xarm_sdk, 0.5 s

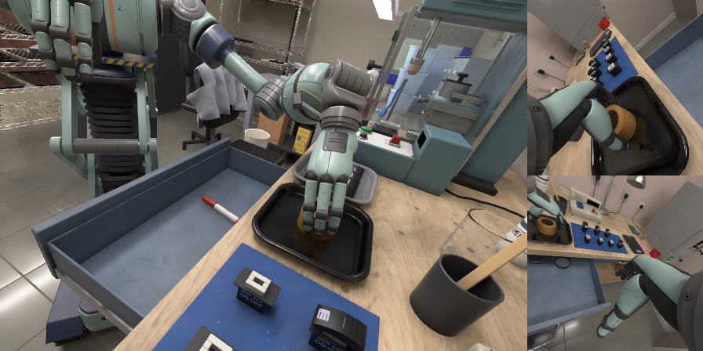R 451 48 345, 0 0 -100, 100 0 0, 96, tips 15 -12 123, 21 106 124, 4 106 125, -13 107 122. L 662 378 191, 12 13 -98, -76 64 -1, 74, tips 15 -2 124, 21 -91 126, 4 -91 125, -13 -92 122. Camera 903 140 431, -76 40 -52, 36 92 18
right.set_servo_cartesian([451.2, 47.7, 345.2, 180.0, 0.1, 90.1])
right.set_gripper_position(850)
right.move_thumb(14.9, -12.0, 123.1)
right.move_index(21.1, 105.6, 124.2)
right.move_middle(3.9, 106.3, 125.3)
right.move_ring(-12.6, 106.7, 121.6)
left.set_servo_cartesian([662.1, 378.1, 190.9, -179.4, 10.4, -130.0])
left.set_gripper_position(653)
left.move_thumb(14.7, -2.4, 124.4)
left.move_index(21.2, -91.0, 125.6)
left.move_middle(4.0, -91.4, 125.4)
left.move_ring(-13.0, -91.9, 121.9)

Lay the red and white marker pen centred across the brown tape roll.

right.set_servo_cartesian([451.1, 47.6, 345.2, 180.0, 0.0, 90.1])
left.set_servo_cartesian([632.1, 351.2, 238.4, -179.7, 9.2, -131.8])
left.set_gripper_position(545)
left.move_thumb(15.0, -9.6, 124.4)
left.move_index(21.2, -84.5, 125.6)
left.move_middle(3.7, -83.9, 125.4)
left.move_ring(-12.5, -84.5, 121.8)
